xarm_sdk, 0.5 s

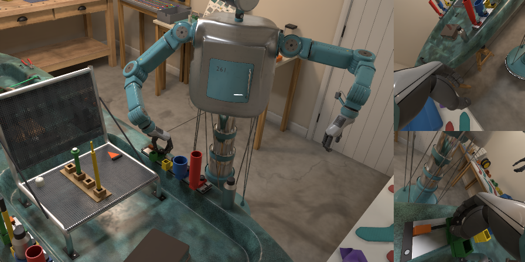R 326 -254 29, 0 -1 -100, -25 97 -1, 21, tips 16 27 124, 24 63 125, 7 64 126. L 364 459 245, -24 20 -95, -73 61 31, 40, tips 15 -19 124, 24 -74 125, 6 -74 126. Base. Camera 1652 123 1066, -82 -14 -55, -21 98 6
right.set_servo_cartesian([326.4, -254.3, 29.3, -179.7, -0.2, -165.3])
right.set_gripper_position(186)
right.move_thumb(15.5, 27.2, 124.0)
right.move_index(23.8, 62.7, 125.3)
right.move_middle(6.6, 63.7, 125.7)
left.set_servo_cartesian([363.8, 458.9, 245.4, 162.0, 0.1, -129.8])
left.set_gripper_position(352)
left.move_thumb(15.4, -19.2, 124.4)
left.move_index(23.5, -74.2, 125.4)
left.move_middle(6.0, -73.8, 125.6)
base.move(0.0, 0.0, 0.0)

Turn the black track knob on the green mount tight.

right.set_servo_cartesian([327.4, -253.6, 29.3, -179.7, -0.1, -226.6])
right.set_gripper_position(53)
right.move_thumb(17.1, 32.7, 123.0)
right.move_index(23.2, 59.5, 124.1)
right.move_middle(6.8, 59.8, 124.7)
left.set_servo_cartesian([363.9, 458.9, 245.2, 161.9, 0.1, -129.8])
left.move_thumb(15.5, -19.8, 124.0)
left.move_index(23.6, -74.2, 125.4)
left.move_middle(6.0, -73.2, 125.1)
base.move(0.0, -0.1, 0.0)
